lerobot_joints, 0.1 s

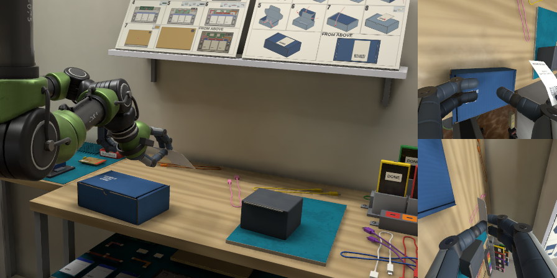R joints -23 -10 109 -13 -73 22, 552 -97 1004, 93 1 -38, 37 5 93, 0, tips 0 -7 144, 12 7 146, -12 6 146. L joints 2 14 77 66 -86 84, 587 75 965, 15 -43 -89, -2 -90 44, 27, tips 0 23 129, 12 -22 131, -12 -22 130. Torso joints 774. Base. Camera -300 -790 1308, 81 53 -24, 56 -83 5
{"right_j1.pos": -23.5, "right_j2.pos": -10.1, "right_j3.pos": 108.8, "right_j4.pos": -12.7, "right_j5.pos": -73.4, "right_j6.pos": 22.3, "right_grip.pos": 0, "right_thumb_x.pos": 0.0, "right_thumb_y.pos": -7.2, "right_thumb_z.pos": 144.3, "right_index_x.pos": 11.5, "right_index_y.pos": 6.5, "right_index_z.pos": 145.9, "right_middle_x.pos": -11.5, "right_middle_y.pos": 5.5, "right_middle_z.pos": 146.3, "left_j1.pos": 1.7, "left_j2.pos": 14.3, "left_j3.pos": 77.2, "left_j4.pos": 66.2, "left_j5.pos": -86.2, "left_j6.pos": 84.3, "left_grip.pos": 22, "left_thumb_x.pos": 0.0, "left_thumb_y.pos": 22.7, "left_thumb_z.pos": 129.3, "left_index_x.pos": 11.5, "left_index_y.pos": -21.9, "left_index_z.pos": 130.7, "left_middle_x.pos": -11.5, "left_middle_y.pos": -21.9, "left_middle_z.pos": 130.4, "t1.pos": 774.0, "forward.pos": 0.0, "left.pos": 0.0, "turn_left.pos": 0.0}

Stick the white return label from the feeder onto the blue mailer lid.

{"right_j1.pos": -38.0, "right_j2.pos": -11.0, "right_j3.pos": 104.3, "right_j4.pos": -20.2, "right_j5.pos": -67.9, "right_j6.pos": 38.8, "right_grip.pos": 0, "right_thumb_x.pos": 0.0, "right_thumb_y.pos": 0.4, "right_thumb_z.pos": 140.9, "right_index_x.pos": 11.5, "right_index_y.pos": 0.5, "right_index_z.pos": 143.6, "right_middle_x.pos": -11.5, "right_middle_y.pos": -0.3, "right_middle_z.pos": 144.0, "left_j1.pos": 1.8, "left_j2.pos": 14.3, "left_j3.pos": 77.2, "left_j4.pos": 66.2, "left_j5.pos": -86.3, "left_j6.pos": 84.3, "left_grip.pos": 22, "left_thumb_x.pos": 0.0, "left_thumb_y.pos": 22.4, "left_thumb_z.pos": 129.6, "left_index_x.pos": 11.5, "left_index_y.pos": -21.7, "left_index_z.pos": 130.7, "left_middle_x.pos": -11.5, "left_middle_y.pos": -22.2, "left_middle_z.pos": 130.5, "t1.pos": 774.0, "forward.pos": 0.1, "left.pos": 0.0, "turn_left.pos": 0.0}
